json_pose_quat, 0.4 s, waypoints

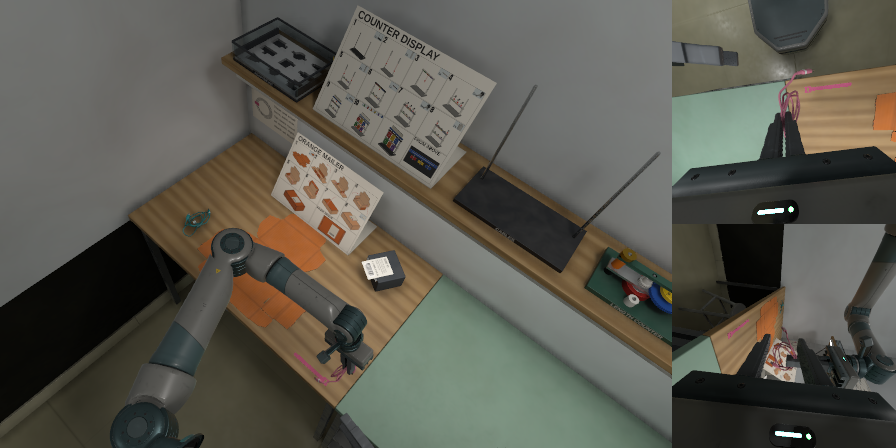R 410 -50 1036, 23 95 -18, 6 17 98, 50. L 528 36 1046, 0 -17 -99, 1 99 -17, 5. Base. Camera 125 -74 2308, 49 30 -82, 64 -76 11
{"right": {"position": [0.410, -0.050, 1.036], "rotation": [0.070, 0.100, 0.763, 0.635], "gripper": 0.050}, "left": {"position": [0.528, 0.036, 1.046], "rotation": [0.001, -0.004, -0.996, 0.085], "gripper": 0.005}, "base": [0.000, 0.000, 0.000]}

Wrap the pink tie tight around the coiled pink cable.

{"right": {"position": [0.350, -0.009, 0.946], "rotation": [0.104, 0.146, 0.787, 0.590]}, "left": {"position": [0.523, 0.058, 0.956], "rotation": [-0.003, -0.004, -0.986, -0.166], "gripper": 0.000}}
